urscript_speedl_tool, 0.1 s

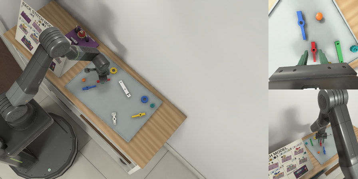R -42 1486 667, 0 100 0, -24 0 97, 36. Base. Camera 2376, 10 92 37, 99 -11 0

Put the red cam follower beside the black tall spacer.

speedl(in_tool([0.005, 0.006, 0.047, 0.00, 0.00, 0.00]), a=5)
rq_move(171)
set_base([0.000, 0.000, 0.00])
